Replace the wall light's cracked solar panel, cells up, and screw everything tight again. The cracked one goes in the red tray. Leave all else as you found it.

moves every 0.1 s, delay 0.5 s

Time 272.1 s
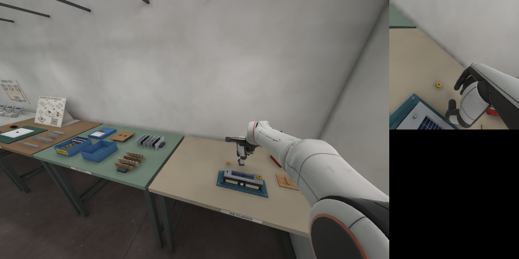C526 R562619400502600503510497599017t524539655i524594657m509562605r486557594l470555585e545538266

R494527509
R498523503
R500514500
R501506499
hold
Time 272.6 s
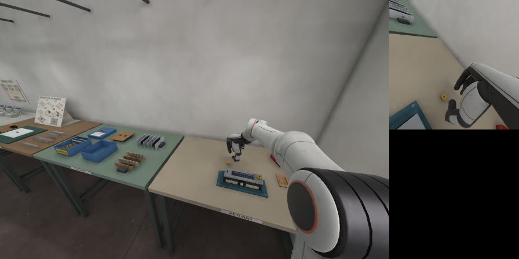C526 R554625412501600504484497599017t524539655i524594657m509562605r486557594l470555585e547541280

hold
hold
hold
hold
hold
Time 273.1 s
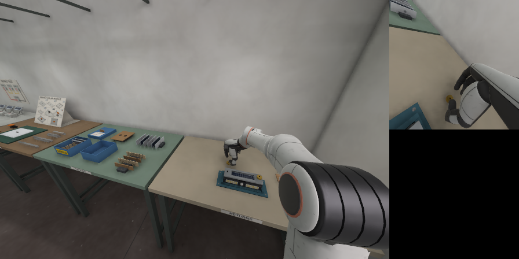C526 R553634414500600504483496599017t524539655i524594657m509562605r486557594l470555585e547542282

R501498499
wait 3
R501504499t500501500i500499500
R502509498
R502512498
R501511498
R500510499
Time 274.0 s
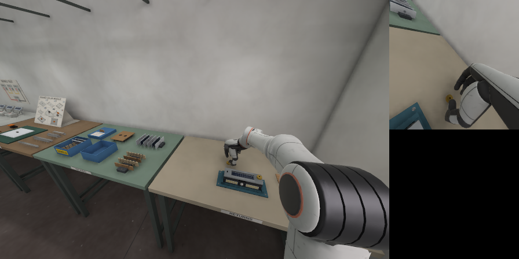C526 R554634414500600505483496599017t524539655i524594657m509562605r486557594l470555585e547542282

R500507499
R500503499
hold
R500499499
Rt500502500i500497500
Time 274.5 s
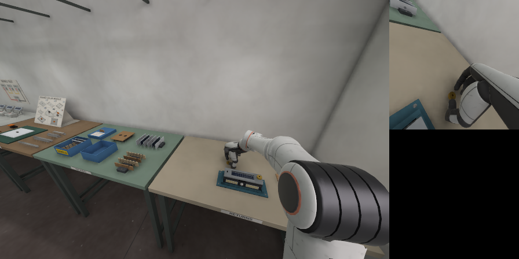C526 R554640414500600505483496599016t524540655i524594657m509562605r486557594l470555585e548543284

Rt500504500i500495500
hold
Rt501503500i501495500
Ri501495500
Rt500502500i501495500
Rt500498499i500499499
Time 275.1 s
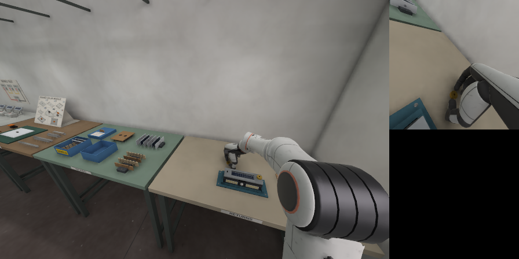C526 R554641414500600505483496599012t524542655i524591657m509562605r486557594l470555585e548543284

Rt500501498i500498498m500500499r500500498l500501499
Rt500503498i500496498m500499495r500500496l501500496
Rl501501496
Rt500505499i500496499m500500495r499500496l501501496
Ri501496499m500500495r499500496l501501496
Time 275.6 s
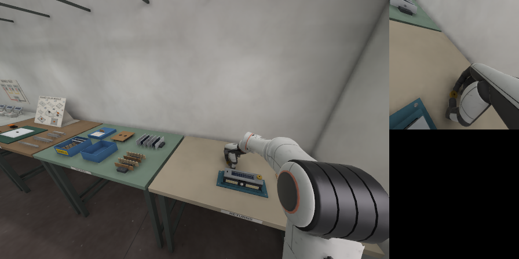C526 R554641414500600505483496599009t524544655i525587657m509562605r486557594l470555585e548543284

Rt501505499r500500496
Rm500500496r500501496l500501497
Rm500500496r500501496l500501497
R500497499
R500490499m500500496r500501496l500501497
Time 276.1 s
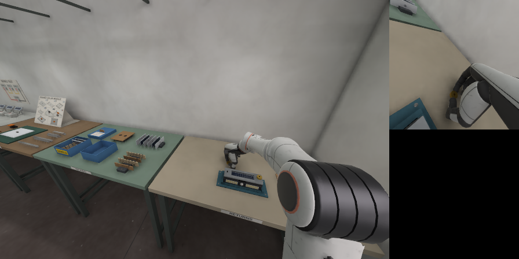C526 R554641414500600505483496599007t524545654i525586657m509561599r486557588l470557580e548543284

R500479499
R499468495500499500500m500501497l500501497
R497461489m500502498r499502498l500501498
R493462477500498500500
R488469464
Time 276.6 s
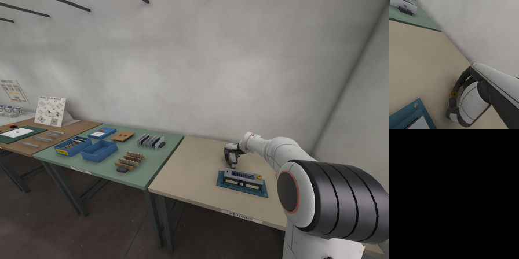C526 R554639414500600505483495599007t525545654i526586657m509561593r486558583l469558575e548543284

R485482454499498500500
R484492450499497500500
R485498454
R487500461
R491504472498499501500
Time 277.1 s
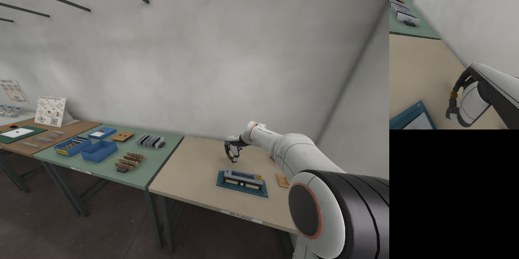C526 R551622404500600505481495598008t525545654i526586657m509563589r486560580l469559572e545538270

R495508483
R498506492
hold
hold
R500500500
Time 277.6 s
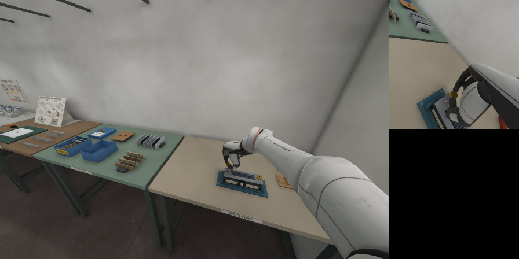C526 R544620383500600506479494598008t525545654i526586657m509563589r486560580l469559572e542536249

hold
hold
hold
R501500499
R501501500
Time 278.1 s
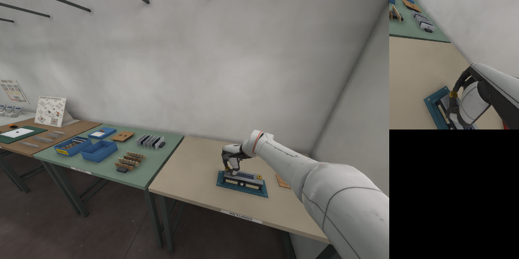C526 R543622381500600504478496598008t525545654i526586657m509563589r486560580l469559572e541536248

R501502500
R501503500
R501504499
R501504499
R500504499
R500499499
hold
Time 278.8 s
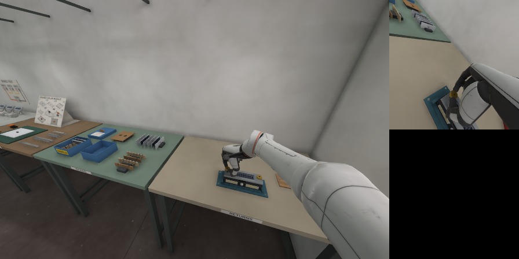C526 R543623381500600504478496598008t525545654i526586657m509563589r486560580l469559572e541536249

hold
R500500500
hold
hold
R500498500
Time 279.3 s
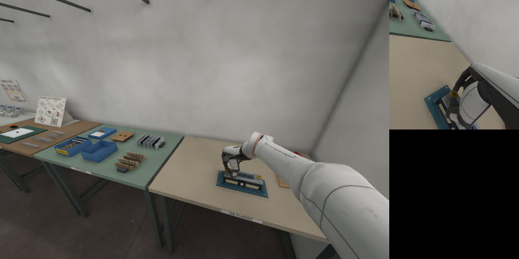C526 R543624381500600504478496598008t525545654i526586657m509563589r486560580l469559572e541536249

R500496500
hold
R501498499
hold
hold
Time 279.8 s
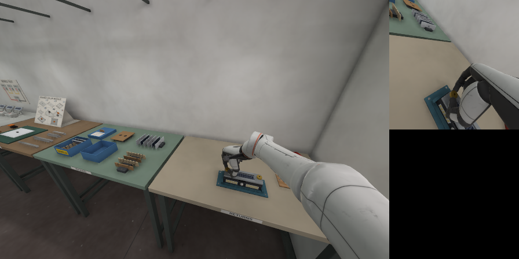C526 R543624381500600504478496598008t525545654i526586657m509563589r486560580l469559572e541536249

hold
hold
hold
R500500500
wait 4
R501501500501500500500
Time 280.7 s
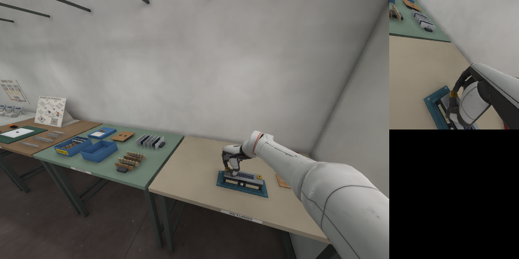C526 R543623381500600504478496598008t525545654i526586657m509563589r486560580l469559572e541536249

R501502500
R501502500
R501502500
R501503500t501504499i500495497m500501500r500501499
R500503499
R500503499
hold
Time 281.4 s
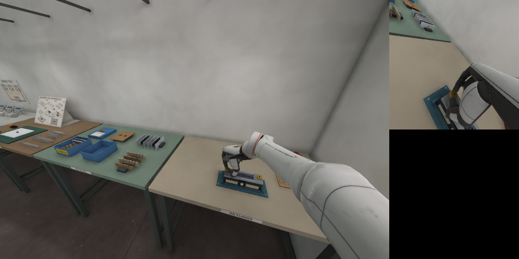C526 R544624381500600505478495597008t525545654i526586657m509563589r486560580l469559572e541536249

hold
R500499499
hold
hold
hold
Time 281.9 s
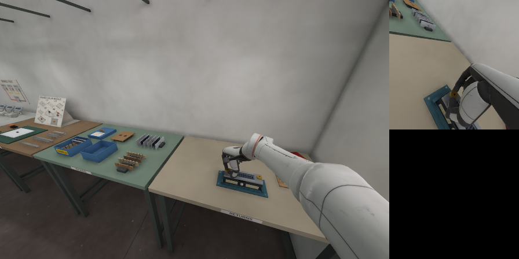C526 R544626381500600505478495598009t525545654i525585656m509564589r486561579l469559572e541536249

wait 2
R500500499500508500500
R500500499500516500500
R501500499500519499500
R500500499500519499500
R500500499500519500500
R500500499500519500500
R500500499500520499500
R500500499500522499500
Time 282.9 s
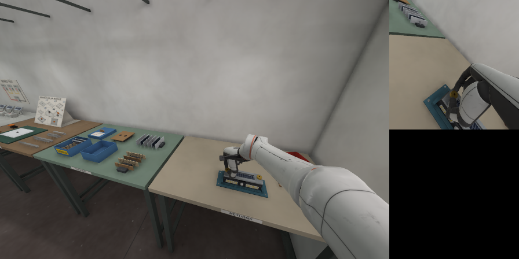C526 R544626381501600504497496600009t525545654i525585656m509564589r486561579l469559572e541536247

R500500498500525499500
R500500499500526499500
R500500499500531499500
R499500499500540499500
R499500499499544499500
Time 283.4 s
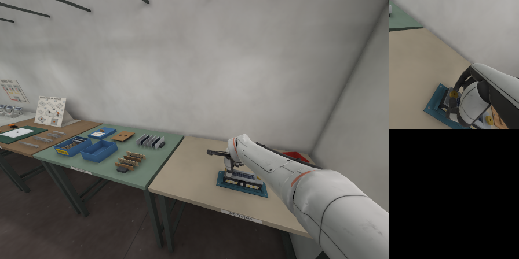C526 R544626381502600504534496594009t525545654i525585656m509564589r486561579l469559572e542536246

R499500499499545499500
R499500499499545499500
R499500500499545499500
R499500500498546500500
R499500500498545500500t501504499i500497499
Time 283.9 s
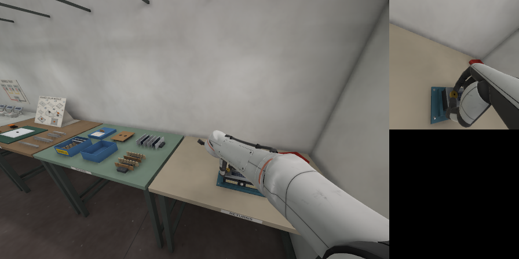C526 R544625380504600503585495553009t525545655i525585656m509564589r486561579l469559572e540537260

R499501500499532500500t500502499i500498499
R500501500499513500500t500499500i500500499
R500500499499503501500i500501500
Rt501498500i500501500
Rt501497500i500502500
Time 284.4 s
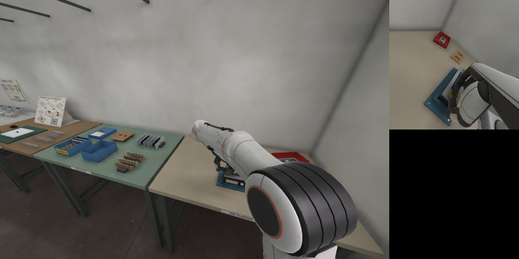C526 R543625379505600499595495470009t524544655i525585656m509564589r486561579l469559572e533544287

Rt500496500i499504500
Rt500497500
Rt500499500i500503500m500499503r500499502l500499502
Ri500502500m500499508r500498506l501498505
Rt500501500m500499508r500498505l502496506
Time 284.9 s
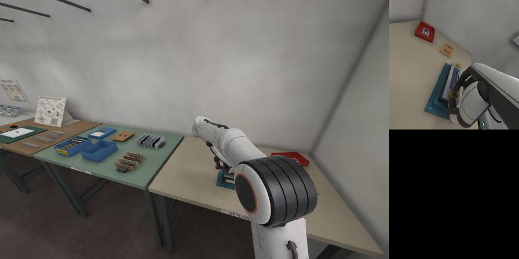C526 R543625379504600498591496459012t525542655i525588656m509564589r486561579l469559572e532546291

Rm500500509r500498509l501498507
Rm500499508r500500506
Rm500499507r500500505l500500504
Rm500500503r500500503
R501499499m500500502r500500503l501500502
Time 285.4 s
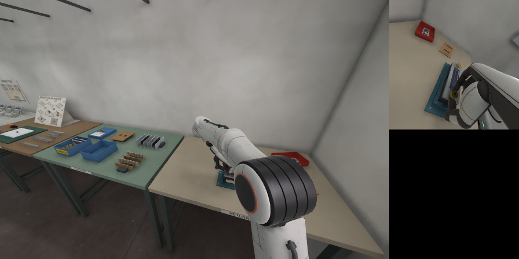C526 R543625379504600498591496459016t525540655i525592656m509563597r486558585l470556577e532546291

Rr500499502l501500502
Rr500499502l501500502
R502498499
hold
hold
hold
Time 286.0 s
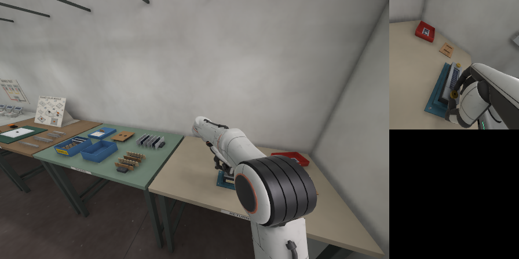C526 R543625379504600498591496459015t525540655i525592656m509562605r486558593l470556583e532546291

R501498499500492500500
R501498500500482500500
R501497499500469500500
R501498498500458500500
R501498498501453500500
R501498499501453500500
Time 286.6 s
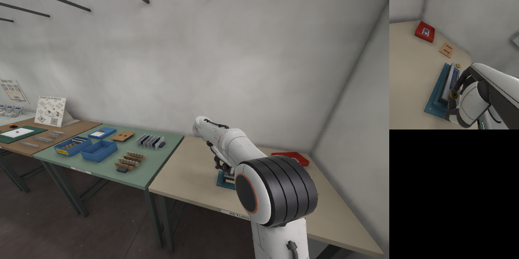C526 R543625379504600498593496463015t525540655i525592656m509562605r486557594l470556584e532546290

R501498499501454500500
R502499499502454501500
R501499499502458501500
R501498499502465501500
R501498499501468501500
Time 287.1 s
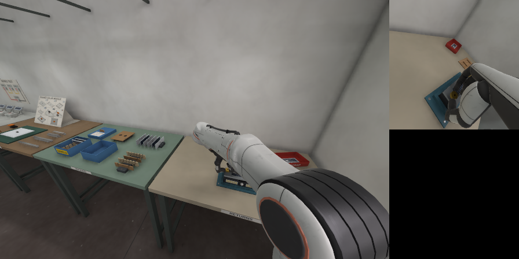C526 R544625380505600500596495529015t525540655i525592656m509562605r486557594l470556584e538538267

R501498499501473501500
R501498500502478501500
R501499500502480501500
R502499500501481500500
R502499500500481500500
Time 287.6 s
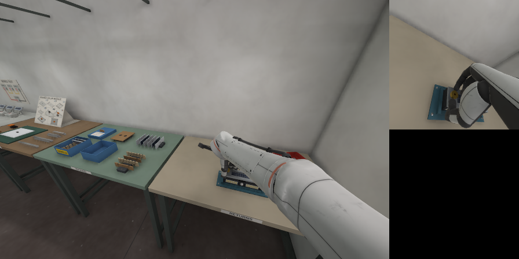C526 R544625380503600502543496590015t525540655i525593656m509562605r486557594l470556584e542536248

R501499500500481501500
R501500500500481501500
R501500500500481501500
R500499500500480501500
R500499500500480501500
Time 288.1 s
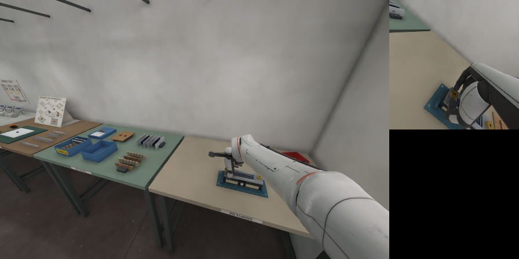C526 R544625380503600504509496600015t525540655i525593656m509562605r486557594l470556584e542537245

R500500500500478501500
R500500500500475502500
R500499501500472502500
R500499501500470501500
R500500500499465501500
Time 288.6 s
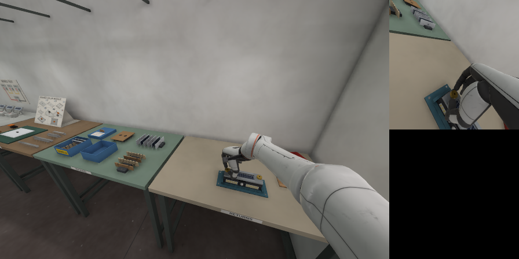C526 R543625381501600504472496596015t525540655i525593656m509562605r486557594l470556584e542536250

R500500499499459501500
R500501500498455501500
R500500500498452500500
R500501500498452500500
R499500499498455500500
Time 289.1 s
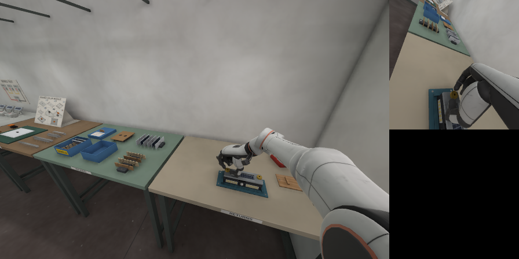C526 R543625381498600505428495569015t525540655i525593656m509562605r486557594l470556584e546538266

R499500499497472500500
hold
hold
hold
R500500499499500500500
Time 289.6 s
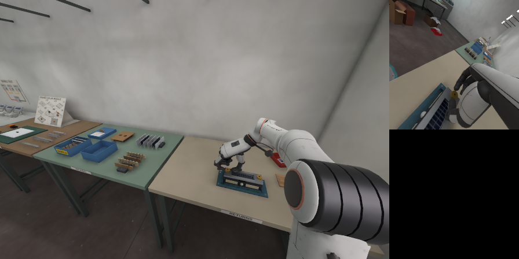C526 R542624381496600503402496482015t525540655i525592656m509562605r486557594l470556584e552547292

hold
hold
hold
R500499500t500505500i500496500
hold
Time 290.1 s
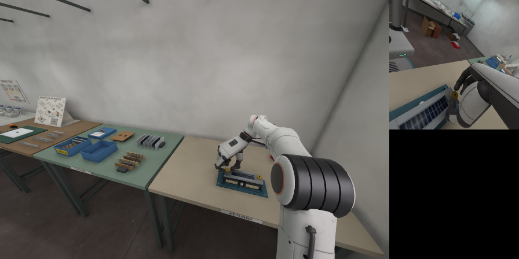C526 R542625381496600500404496474015t525540655i525593656m509562605r486557594l470556584e552549296

Ri500495500
Rt500502500i501495500
Rt500497500i501495500
Rt500498499i500499499
Rt500501498i500498498m500500498r500500498l500500498
R501500499t500505498i500496497m500499495r500500496l501500496
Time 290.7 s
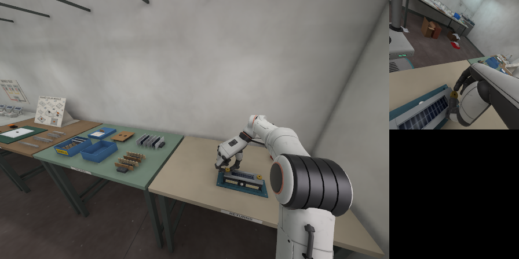C526 R542625381496600500404496473009t525545655i525589656m509562605r486557594l470556584e552549296

R501499499500503500500r500500496
R501499499500511500500t500505499i501494498m500500495r500500496l501501496
R501499499501522500500m500500495r500500496l501501496
R502499499501536500500r500500496
R502498499501545500500m500500496r500501496l500501497
R502499499502548501500m500500496r500501496l500501497
R502499498502545500500m500500496r499501496l500501497
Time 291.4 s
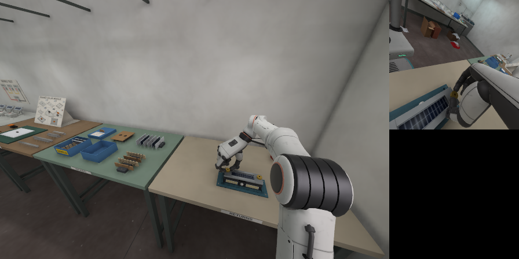C526 R542625381496600499402496481007t524545653i525586656m509561600r486557589l470556580e552548294

R502498498502542500500m500501496r499501496l500501497
R502499498502539500500
R502499498502534499500
R501499499502528499500m500502498r500502499l500501499
R501499498502525499500
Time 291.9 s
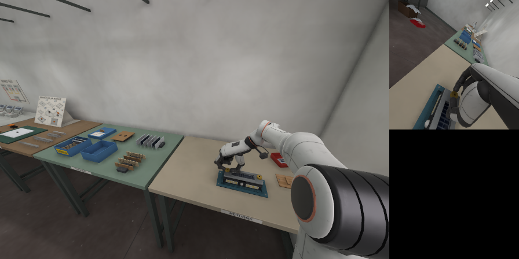C526 R543625381497600501416497555007t524545654i525586656m509561593r486557583l470558575e548539271

R501499498501523499500
R501499498501522499500r499502499
R501499499501520499500
R501499499501520499500
R501499499501519500500
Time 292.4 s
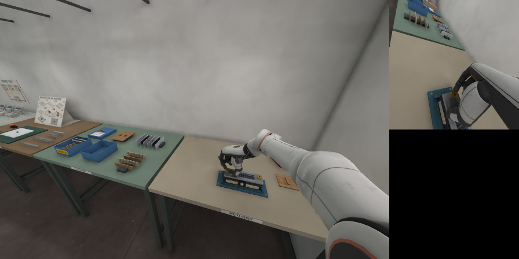C526 R543625381499600503459496591008t524545654i525586656m509563590r486559580l469559572e542536253

R501499499501519500500
R501500499500520500500
R500500499500520500500
R501499499500521499500
R501499499500521499500
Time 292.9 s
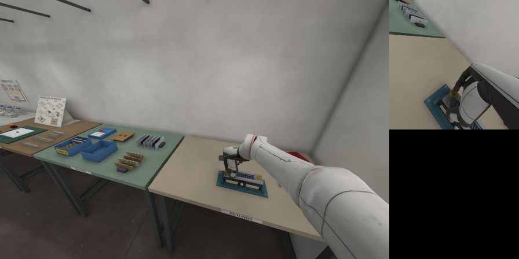C526 R544625381501600504498496600008t524545654i525586656m509564589r485561579l469560572e542537246

R501500499500522500500t502505499
R501500499499529500500
R501499499499537499500
R500500500500541499500
R500500500500544499500
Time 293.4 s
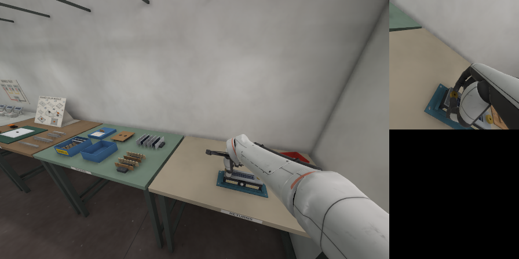C526 R544625380503600504539495592008t524545654i525586656m509564589r485561579l469560572e542536246

R500500500499546500500
R499501499498548500500
R500501499498548500500
R500501500498548501500t500506497i500497499
R500501500498537501500t500503499i500499500
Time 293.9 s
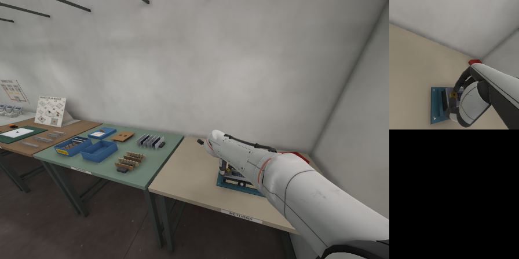C526 R544625380505600503589494545009t525544655i525585656m509564589r485561579l469560572e539537262

R500501500498519501500t501500500i500499500
R501501499499494501500t501499500i500501499
R502501499499469501500t501498500i500501499
R502499499499455500500t501498500i500502500
R502499499500451500500t500497500i500503500
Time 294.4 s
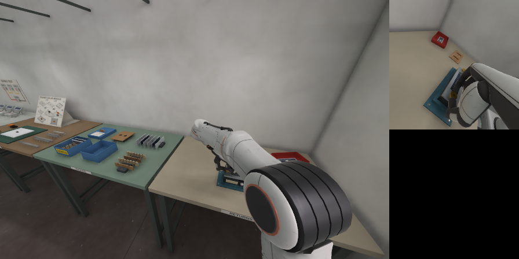C526 R543624380505600500594495467009t524544655i525585656m509564589r485561579l469560572e532545289

R501499499500452501500t500496500i500503500
R501498498501453501500t499497500
R501498499502455501500t499500500i499503501m500498507r501499502l499499502
R501498499502459501500m500499508r501497509l500497507
R501499499501462501500m500499508r501498506l500498505
